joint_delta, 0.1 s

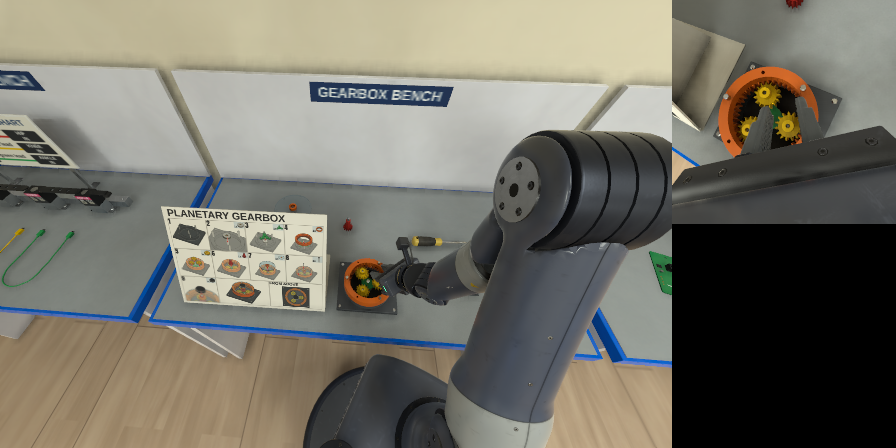R joints -27 38 126 124 27 21, 357 246 89, 27 56 -78, 91 -42 1, 30. Torso joints 534. Base. Camera 5 191 752, 53 30 -80, 49 -87 0

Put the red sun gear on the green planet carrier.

R488496432360478645506 B500500500
